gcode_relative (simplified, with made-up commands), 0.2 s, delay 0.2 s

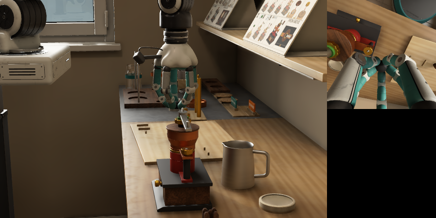R 503 -254 205, 0 0 -100, 49 87 0, 19, tips 0 -18 145, 17 -6 146, 10 14 146, -10 15 146, -17 -6 146. Base. Camera 471 -1559 488, 0 97 -22, 100 0 -1

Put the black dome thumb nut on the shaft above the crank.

G91 G1 X2.7 Y-18.6 Z10.1 A-0.2 B0.4 C14.5 S4.8
